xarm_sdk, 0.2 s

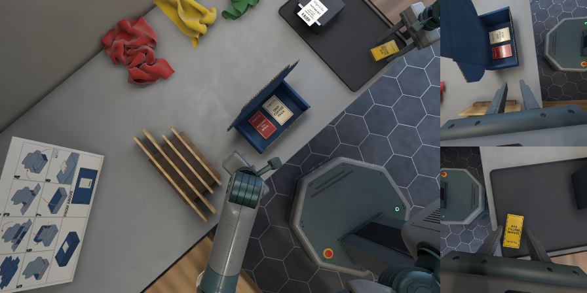R 573 -265 785, 3 23 -97, 99 -13 0, 62. L 490 369 895, 19 -22 -96, -97 -20 -14, 34. Base. Camera 492 464 1858, 9 -6 -99, -52 -85 0
right.set_servo_cartesian([573.5, -264.8, 784.7, -179.8, -13.6, 82.6])
right.set_gripper_position(408)
left.set_servo_cartesian([490.3, 369.5, 895.2, -171.6, -14.8, -80.4])
left.set_gripper_position(228)
base.move(0.0, 0.0, 0.0)

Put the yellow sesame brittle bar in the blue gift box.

right.set_servo_cartesian([572.7, -264.5, 779.6, -180.0, -13.6, 82.2])
right.set_gripper_position(190)
left.set_servo_cartesian([490.6, 369.2, 895.3, -171.7, -14.8, -80.4])
base.move(-0.1, 0.1, 0.0)
